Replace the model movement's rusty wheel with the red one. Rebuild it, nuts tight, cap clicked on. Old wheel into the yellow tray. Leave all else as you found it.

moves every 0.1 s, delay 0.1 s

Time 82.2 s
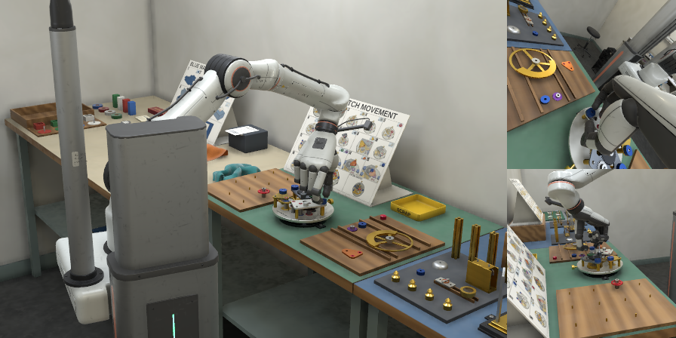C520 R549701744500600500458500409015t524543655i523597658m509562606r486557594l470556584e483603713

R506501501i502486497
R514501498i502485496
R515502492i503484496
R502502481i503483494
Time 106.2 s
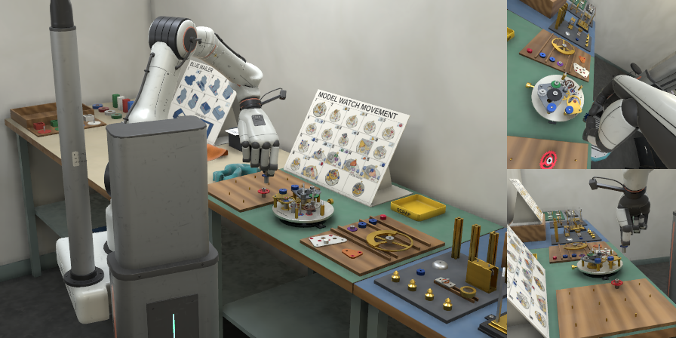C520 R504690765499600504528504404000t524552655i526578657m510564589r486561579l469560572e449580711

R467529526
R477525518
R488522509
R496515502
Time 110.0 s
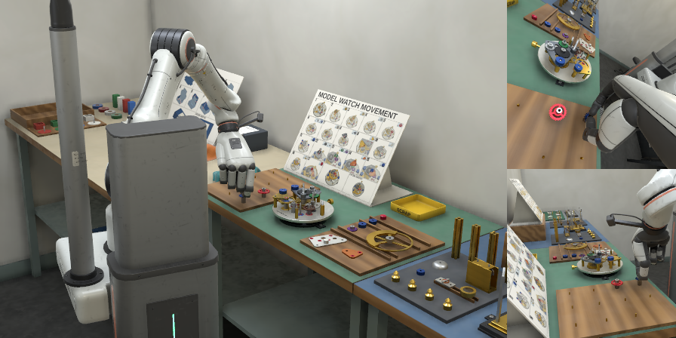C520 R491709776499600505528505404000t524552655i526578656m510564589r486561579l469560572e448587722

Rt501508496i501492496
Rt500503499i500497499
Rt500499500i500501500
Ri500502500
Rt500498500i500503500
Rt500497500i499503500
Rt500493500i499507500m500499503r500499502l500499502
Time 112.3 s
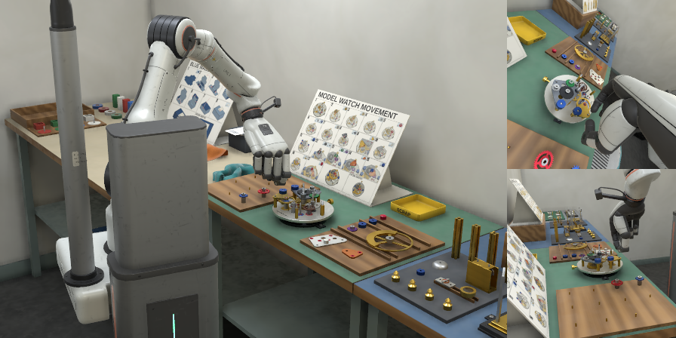C520 R519693756498600502558503418008t524546655i525588657m509561605r486558593l470556585e450575701

R546501466499484498500
R540503470499486497500
R525509480499491497500
R510514491
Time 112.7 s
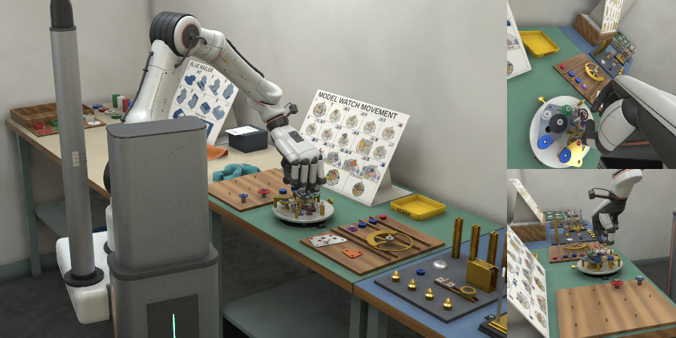C520 R538694742498600501575502433008t524546655i525588657m509561605r486558593l470556585e453573695

R502511498
hold
hold
hold
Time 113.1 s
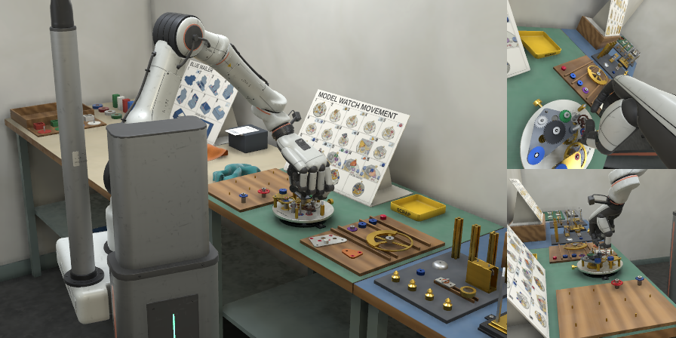C520 R539698741500600500575500434008t524546655i525588657m509561605r486558593l470556585e454574696

R499506499
R499512500500499500500
R500515500
R499513500
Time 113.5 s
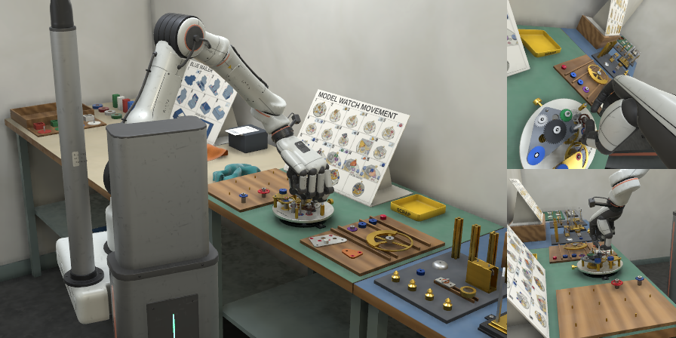C520 R539702741500600500576500435008t524546655i525588657m509561605r486558593l470556585e456575697

R499507499
hold
hold
hold
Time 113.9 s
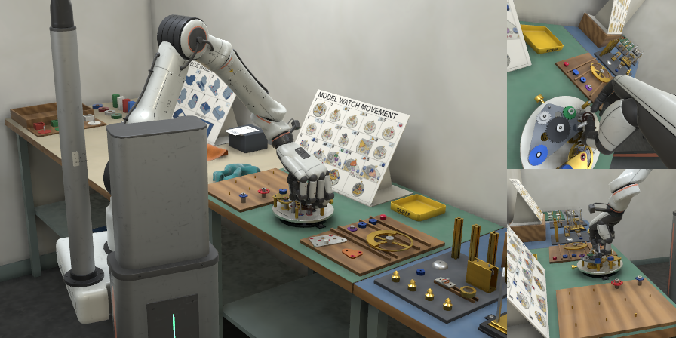C520 R539704741500600500576500435008t524546655i525588657m509561605r486558593l470556585e457576698

Rt500505500i501494500
hold
Ri501494500
Rt500503500i500494500
Ri500494500
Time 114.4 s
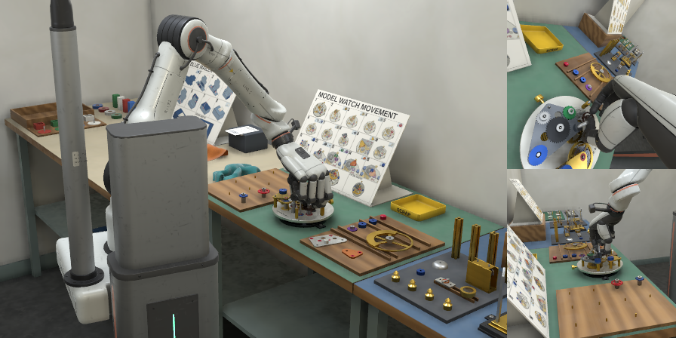C520 R539704741500600500576500435000t524550655i526582657m509561605r486558593l470556585e456576698

Rt500503500i500494500
Rt500499500i500499499
Rt501503498i501496497m500501499r500500499l500500499
Rm500501497r500500497l500500497
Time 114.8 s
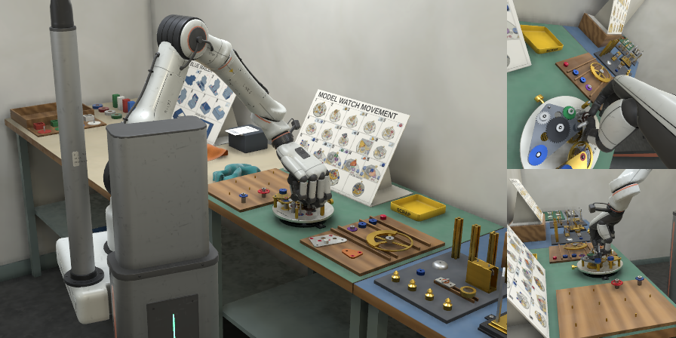C520 R539704741500600500576500435000t524551655i526578657m509561605r486558593l470556585e456576698

R499499500t501504498i501496498m500500496r500500496l500500496
R499498500m500500496r500500496
R499496500t500505498i500495498m500500496r500501497l501501497
R499491500m500500496r499501497l501501497
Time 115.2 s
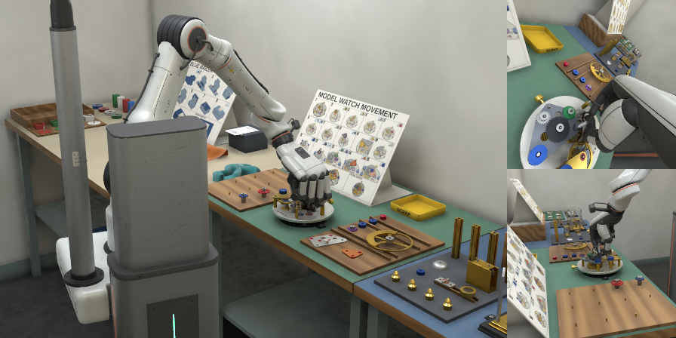C520 R539704741500600500576500435000t525552654i526578657m509562600r486557589l470556581e456576698

R499483500
R499475499t501507497i501493497m500500497r500501497l500501497
R500469499
R501464500t501508496i501492496m500501496r500501497l500501497
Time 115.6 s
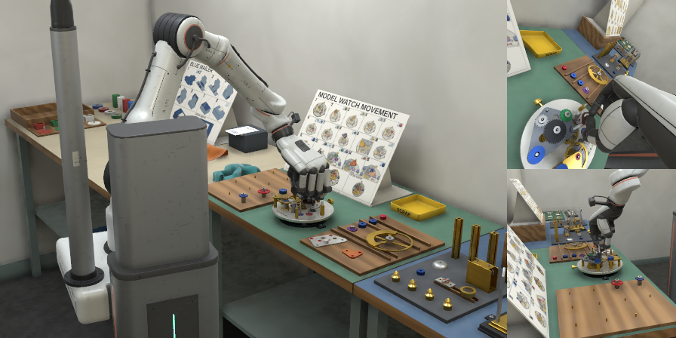C520 R539696741500600500576500435000t524552655i526577657m509562596r486559585l470557577e453573694

R503458501t501507497i501493497m500500496r499501496l500501497
R516465504500497500500t501508496i501492496m500500496l500501497
R537485509500492500500t502509496i502491495m500501497r500501497
R553504512499488500500t502510495m500501497r500502498l500501498
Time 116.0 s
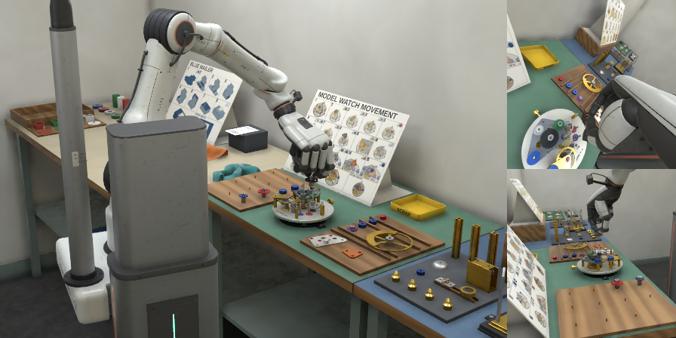C520 R544681742500600501578500438000t524552655i526577658m510562592r485560581l469559574e453572692

R559512514500487500500t501511495i502489494
R559515515500487499500t501511495
R560516514501486498500
R559515514501486498500m500501500
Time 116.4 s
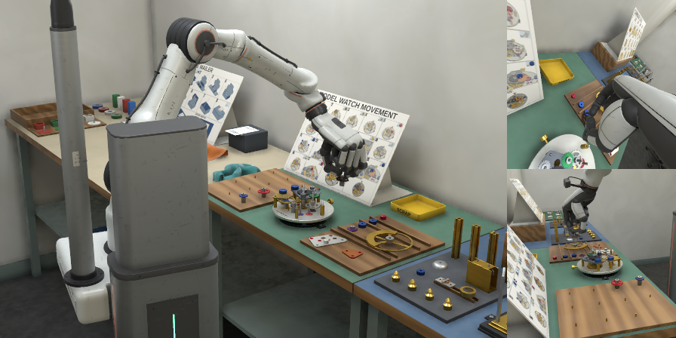C520 R570686748498600499589501454000t524552655i526577658m510563589r486561580l468560572e468582699

R559514514501487498500
R559515514502487498500
R559515514502487498500
R557515513501487497500
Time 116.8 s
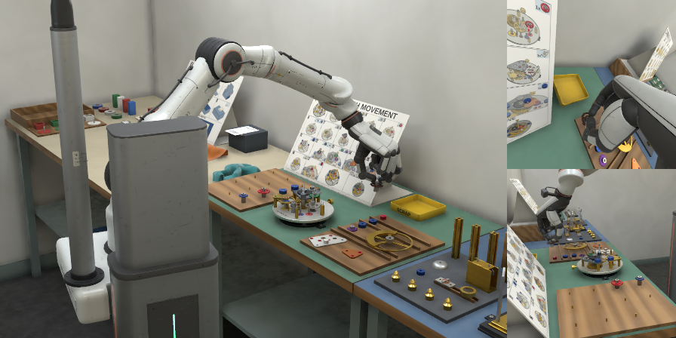C520 R596693754498600499596502473000t524552655i526577658m510564589r486561580l468560572e485597704

R554515513501488497500
R542516509502491498500
R526517506502495498500
R512513503502498497500
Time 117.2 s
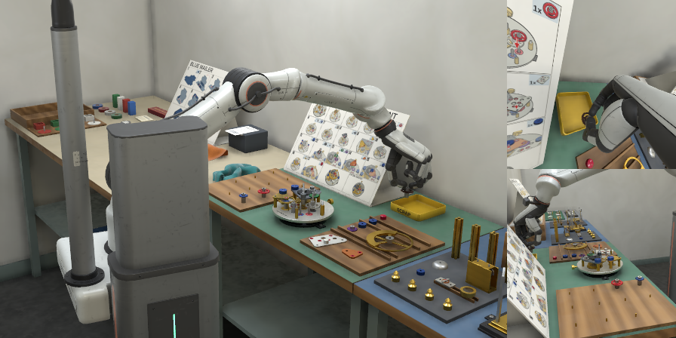C520 R617700759498600499599502489000t524552655i526577658m510564589r486561580l468560572e497615707

hold
hold
Rt502510496i502491495r500500499
R500500500t501507497i501494496m500500499
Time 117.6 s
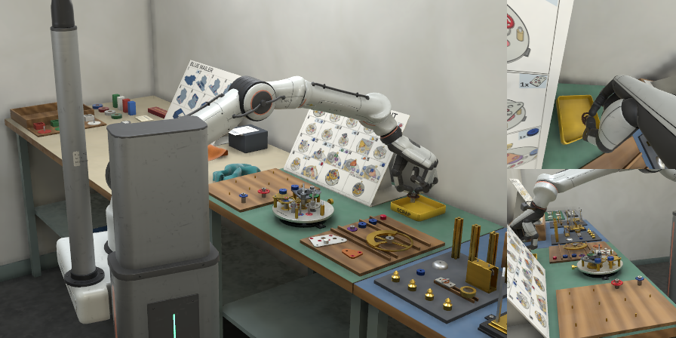C520 R619703760500600500599500490000t524552655i526577658m510564589r486561580l468560572e497616707

Rt501505498i501495497
hold
hold
Rm500500501
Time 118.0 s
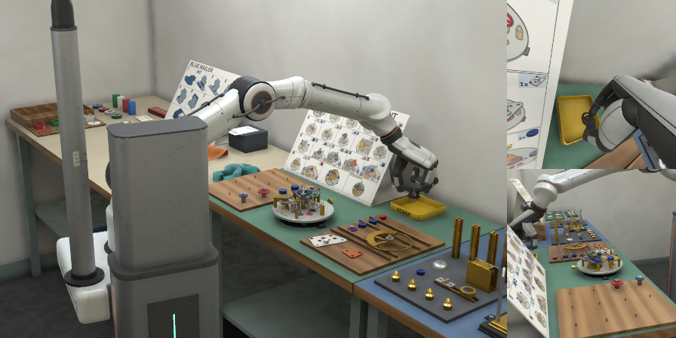C520 R619703760500600500599500490000t524552655i526577657m510564588r486561579l468560572e497616707

R498498501
hold
hold
hold
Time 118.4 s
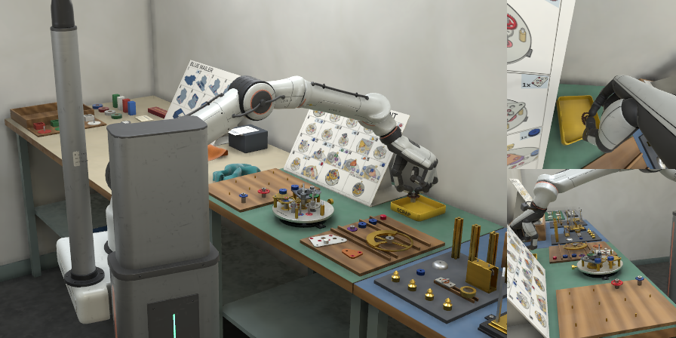C520 R619703760500600500599500490000t524552655i526577657m510564589r486561579l468560572e497616707

R499509500
R499518500
R499520500t501506497
R499513501
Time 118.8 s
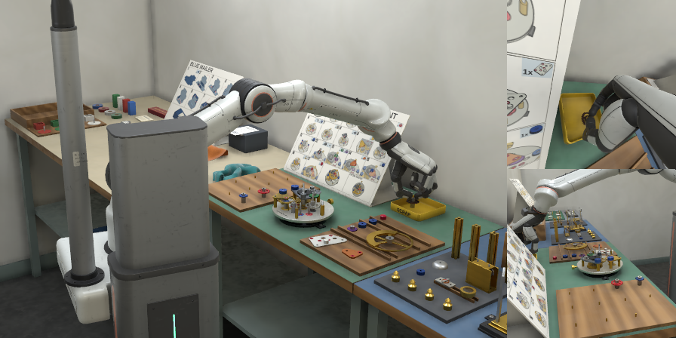C520 R619709760500600500599500490000t524552655i526577657m510564589r486561579l468560572e498618708

R499506500
R499502500
hold
hold
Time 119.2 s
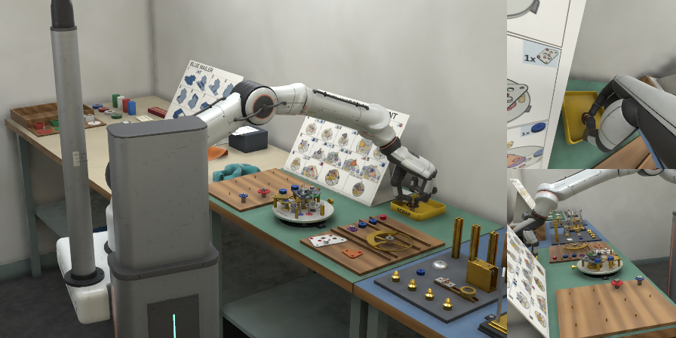C520 R619710760500600500599500490000t524552655i526577657m510564589r486561579l468560572e498619708

Rt501503499i501497499
Rt500500501i500499500
Rt500499500i500501500
Rt500498500i500502500
Rt500497500i500503500
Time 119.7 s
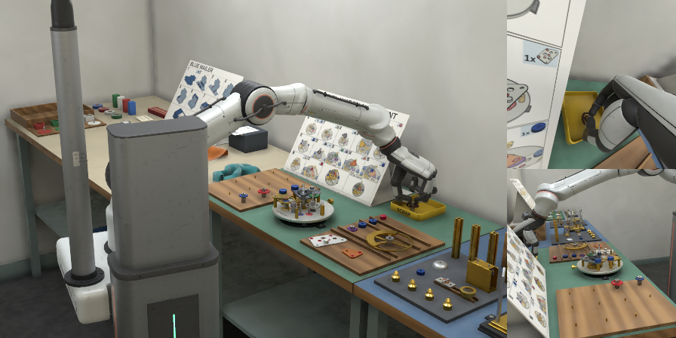C520 R619711760500600500599500490000t524551655i526578657m510564589r486561579l468560572e499619708

Rt500496500i499504500
Rt500493500i498509500m500498506r500498505l501498504
Rt500496499i499508499m500497510
Rt500499499m499497511r500497510l501497508
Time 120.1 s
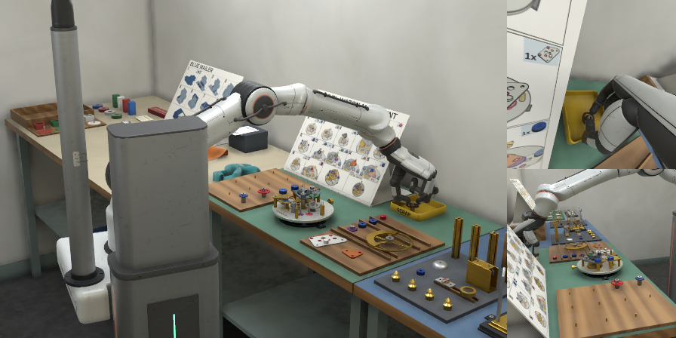C520 R619711760500600500599500490008t524545655i525586657m510562595r486559583l469558575e499619708

Rm499500509l500499505
Rt500501500m500500503r500500505l500499504
Rm500500503r500500503l501500502
Ri500499500m500500503r500500503l501500502
Rl501500502
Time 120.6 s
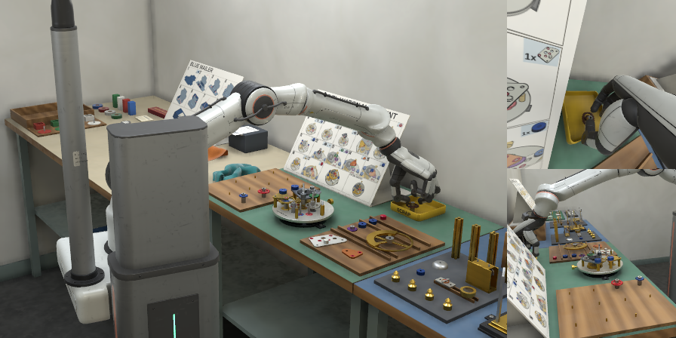C520 R619711760500600500599500490008t524546654i525588657m509561603r486558591l469556581e499619708

R498494499m500501502r500499502l500500503
R498485500
R488480502500501500500r500500501l501499502
R470482506500504500500
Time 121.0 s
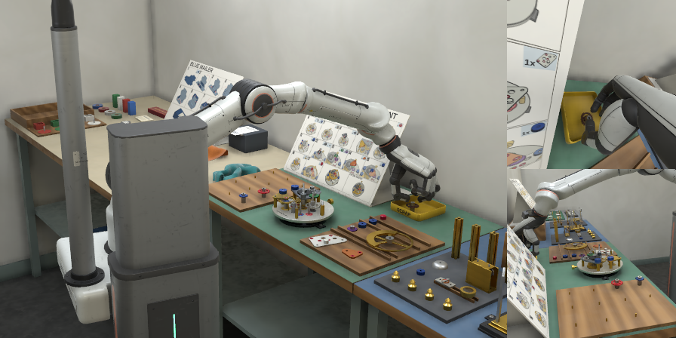C520 R618707760500600500599500489008t524546654i525588657m509562605r486557593l469556584e497615707

R455486510500507500500
R446490512499508500500
R441493513499509501500
R441494513499510501500
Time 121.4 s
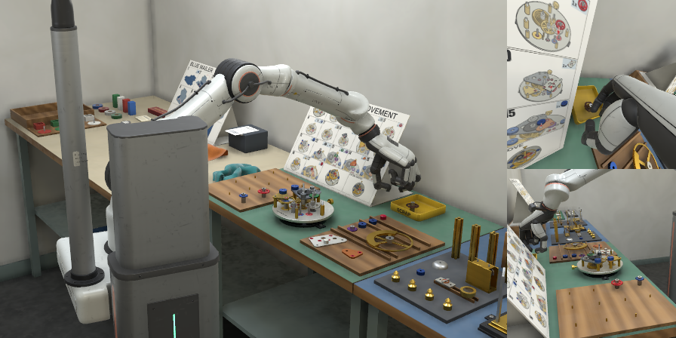C520 R598702765501600501598499479008t524546654i525588657m509562605r486557594l470555585e484600709

R440494513499510501500
R440494513499509501500
R441494513499509502500
R440494513499509502500
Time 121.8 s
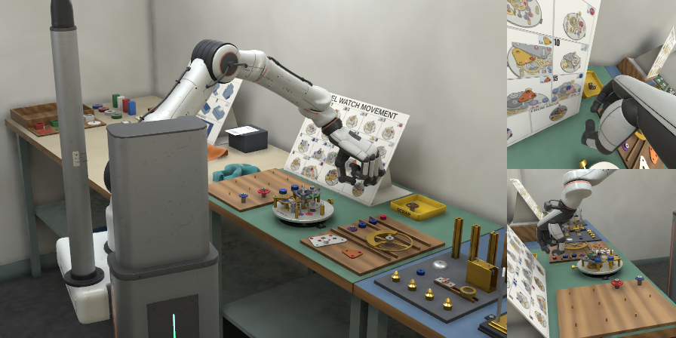C520 R573699771502600501594499465008t524546654i525588657m509562605r486557594l470555585e471590711

R441495513499509502500
R441495513499509502500
R441496513499509502500
R440497513499510501500
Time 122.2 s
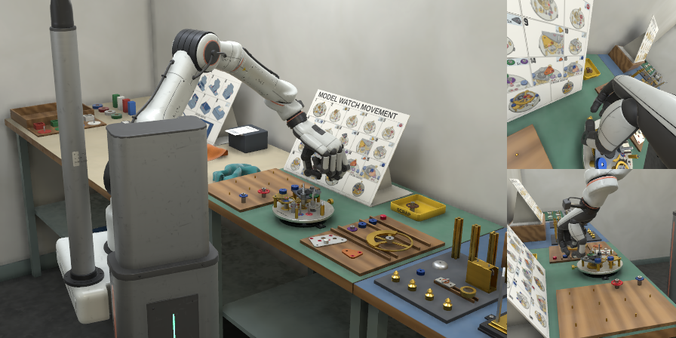C520 R547697777502600501588499453008t524546654i525588657m509562605r486557594l470555585e460585713

R441500513499509501500
R441503513499509502500
R443504512500509502500
R449506511500508502500
